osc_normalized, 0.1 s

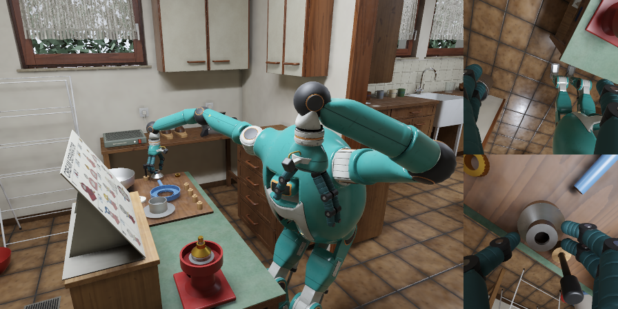R 305 -783 70, 1 0 -100, 88 48 1, 47, tips 0 -33 146, 12 31 146, -12 31 147. L 441 337 356, 0 -1 -100, 9 -100 1, 126, tips 0 75 145, 12 -74 147, -12 -74 147. Base. Camera 941 727 685, -58 -75 -32, -79 61 -1

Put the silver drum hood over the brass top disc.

[-0.003, 0.002, -0.004, 0.000, 0.000, 0.000, 0.25, 0.000, 0.000, 0.000, 0.000, 0.000, 0.000, 0.000, 0.000, 0.000, 0.000, 0.000, 0.000, 0.000, 0.000, 0.000, -1.00, 0.000, 0.000, 0.000, 0.000, 0.000, 0.000, 0.000, 0.000, 0.000, 0.000, 0.000, 0.000]
